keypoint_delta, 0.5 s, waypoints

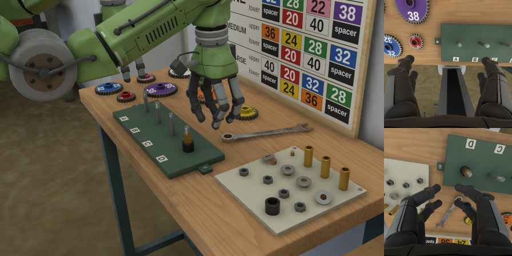R 21 367 736, 0 100 0, -62 0 79, 26, tips 19 -21 147, 18 21 147, -18 21 147, -18 -21 147. L -190 329 960, 0 100 0, 48 0 -88, 126, tips 18 74 147, 18 -74 147, -18 -74 147, -18 74 147. Base. Camera 466, -3 47 88, 100 7 0

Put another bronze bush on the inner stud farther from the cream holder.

R681522458518500518481501483t500500500i500500500m500500500r500500500 L501500499500500501500500501 B500500500
